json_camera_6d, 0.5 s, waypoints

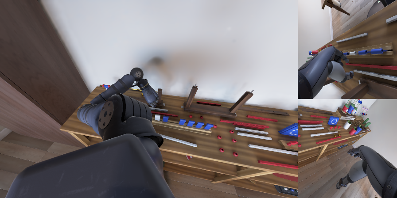R 501 297 144, 0 70 72, 94 -25 24, 96, tips 15 -12 123, 21 106 124, 4 106 125, -13 107 122, -28 104 102. L 26 26 664, 31 37 87, -42 -77 48, 19, tips 15 -23 124, 15 -71 125, 6 -44 74, -10 -41 66, -22 -39 59. Base. Head 70 46. Camera 1487, 0 -70 -72
{"right": {"position": [0.501, 0.297, 0.144], "rotation": [-0.341, -0.675, 0.655, 0.940, -0.245, 0.237], "gripper": 0.096, "thumb": [0.015, -0.012, 0.123], "index": [0.021, 0.106, 0.124], "middle": [0.004, 0.106, 0.125], "ring": [-0.013, 0.107, 0.122], "little": [-0.028, 0.104, 0.102]}, "left": {"position": [0.026, 0.026, 0.664], "rotation": [-0.852, 0.517, 0.083, -0.421, -0.771, 0.477], "gripper": 0.019, "thumb": [0.015, -0.023, 0.124], "index": [0.015, -0.071, 0.125], "middle": [0.006, -0.044, 0.074], "ring": [-0.010, -0.041, 0.066], "little": [-0.022, -0.039, 0.059]}, "base": [0.000, 0.000, 0.000], "head": [1.222, 0.801]}

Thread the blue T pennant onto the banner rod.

{"right": {"position": [0.501, 0.296, 0.144], "rotation": [-0.342, -0.675, 0.654, 0.940, -0.245, 0.238], "gripper": 0.096, "thumb": [0.015, -0.012, 0.123], "index": [0.021, 0.106, 0.124], "middle": [0.004, 0.106, 0.125], "ring": [-0.013, 0.107, 0.122], "little": [-0.028, 0.104, 0.102]}, "left": {"position": [0.103, 0.083, 0.644], "rotation": [-0.878, 0.232, 0.419, 0.129, -0.727, 0.674], "gripper": 0.019, "thumb": [0.015, -0.023, 0.124], "index": [0.015, -0.070, 0.125], "middle": [0.006, -0.044, 0.074], "ring": [-0.010, -0.041, 0.065], "little": [-0.022, -0.039, 0.059]}, "base": [0.000, 0.000, 0.000], "head": [1.220, 0.800]}
